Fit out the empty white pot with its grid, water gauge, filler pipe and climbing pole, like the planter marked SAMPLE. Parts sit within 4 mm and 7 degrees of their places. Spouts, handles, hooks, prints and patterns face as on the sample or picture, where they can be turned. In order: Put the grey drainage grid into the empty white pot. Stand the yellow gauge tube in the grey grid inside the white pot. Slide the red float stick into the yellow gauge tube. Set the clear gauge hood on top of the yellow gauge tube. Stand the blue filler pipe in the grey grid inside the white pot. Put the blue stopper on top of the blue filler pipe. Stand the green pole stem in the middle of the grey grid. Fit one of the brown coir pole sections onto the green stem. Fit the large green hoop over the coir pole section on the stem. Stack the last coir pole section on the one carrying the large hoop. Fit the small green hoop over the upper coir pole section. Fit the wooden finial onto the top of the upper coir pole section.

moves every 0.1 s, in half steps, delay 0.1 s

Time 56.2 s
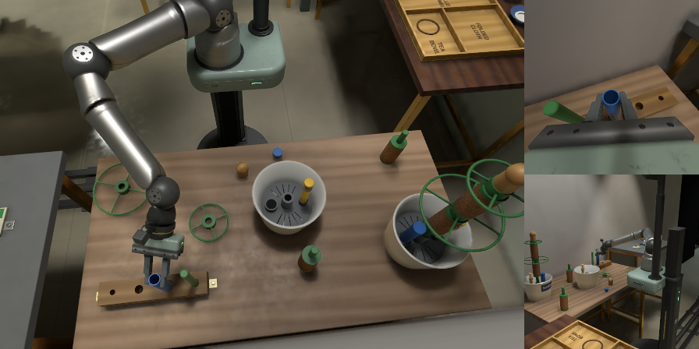C563 R436710280488560421401500515029e394645396

R516444518500496500500e494464514
R533450535500494500500
R549448551500492500500
R559444561500488500500
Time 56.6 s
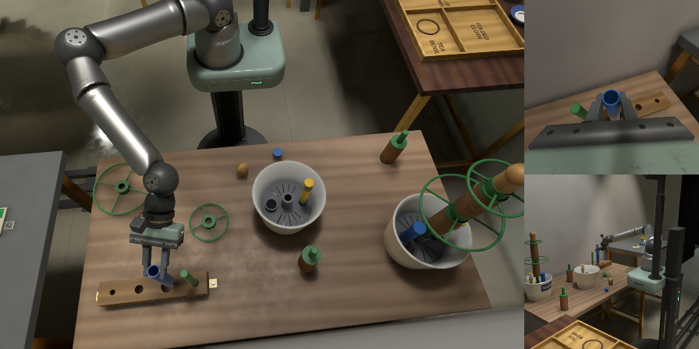C563 R440697284490560421401500513029e393636399

R563442565500486500500
R565446563500488500500e498458522
R569448563500486500500e502460518
R571448563500486500500e504458518
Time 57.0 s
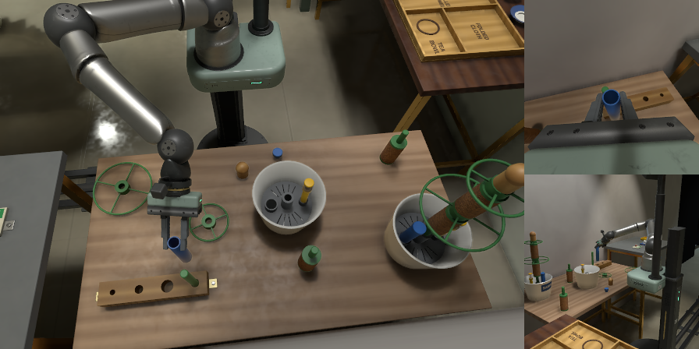C563 R454685298497560420400500503029e392626405

R575450563500484500500e508460514
R577456561502484500500
R579458561502484500500
R583462561500482500500
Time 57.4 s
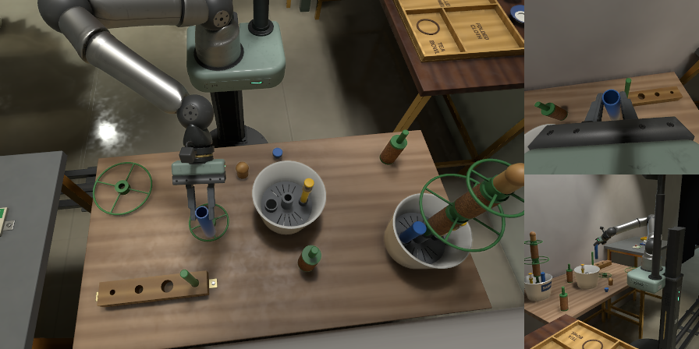C563 R470674312506560420400500492029e394616408

R585470561500480500500e516478496
R587478559500478498500
R591490558500478498500
R591506556500478500500
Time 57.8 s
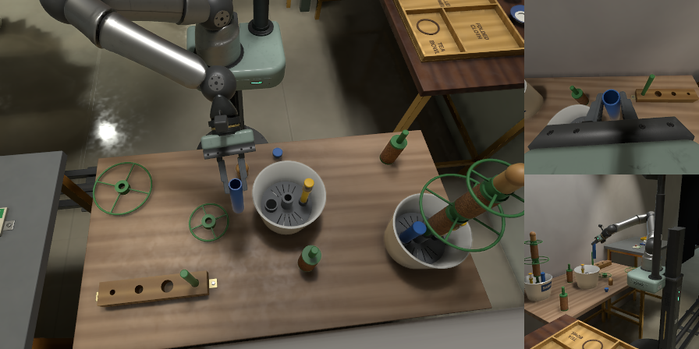C563 R489667326518560422403500477029e398610407

R581526549500478500500e525516462
R563540541500480500500e517530460
R540538527500486500500
R520530514
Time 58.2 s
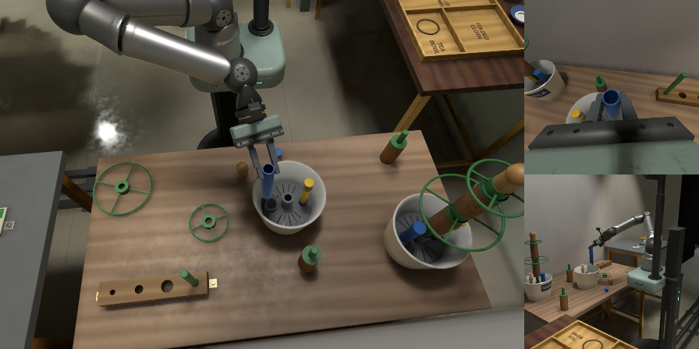C563 R507671337531560426408500462029e404612400

R508516506500498498500
hold
hold
hold
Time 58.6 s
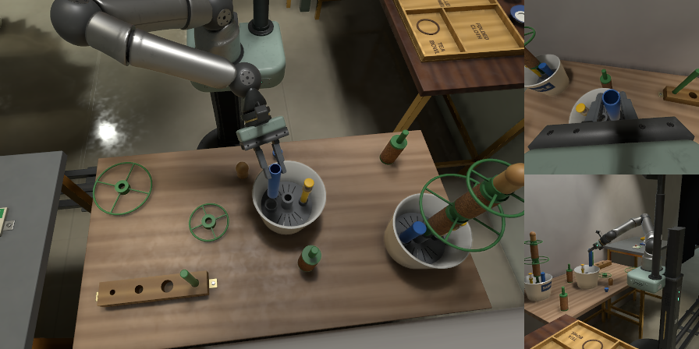C563 R510676339533560427409501459029e404615397

R498512500
R498528502
R498546500
R498562500
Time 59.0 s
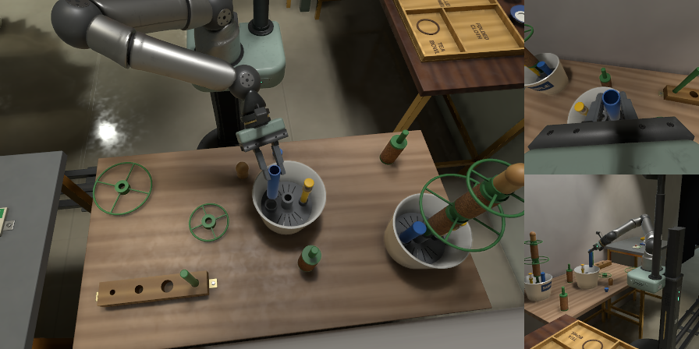C563 R509679339533560427409501459029e404617396

R500564502
R500560502e500552480
R500544500e498540486
R500528500e500526492
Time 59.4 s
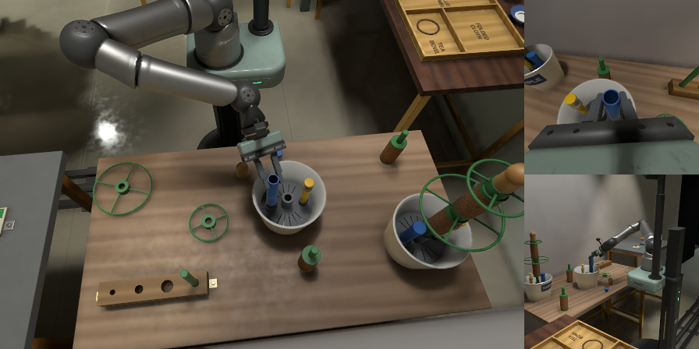C563 R509692339533560427409501459029e404628391

R500522500e500518494
R500522500e500518494
R500526500e498522494
R500528500e498526494
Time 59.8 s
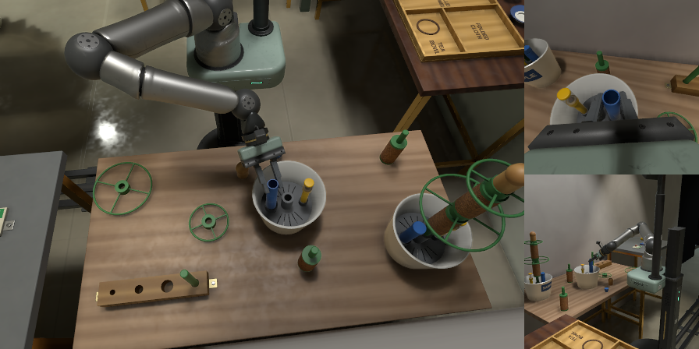C563 R509698339533560427409501459029e404633389

R500530500e502526492
R500534500e502528492
R500540500e502532492
R500542500e500538494
